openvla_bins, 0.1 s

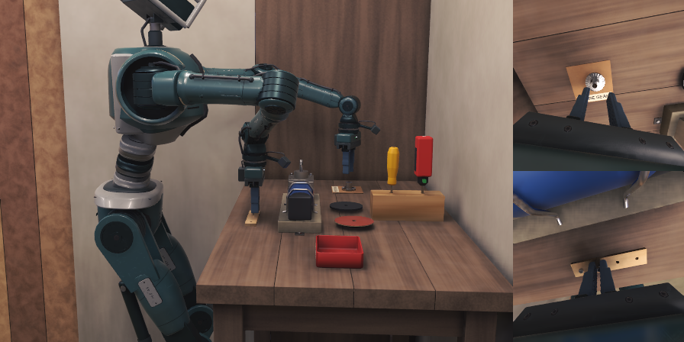R -4 102 1738, 0 98 20, -8 19 -98, 8. L 300 -6 2057, 0 98 18, -45 16 -88, 32. Base. Camera 448, 0 -98 -18

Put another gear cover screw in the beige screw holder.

128 130 128 128 128 128 12 128 128 128 128 128 128 74 128 128 128
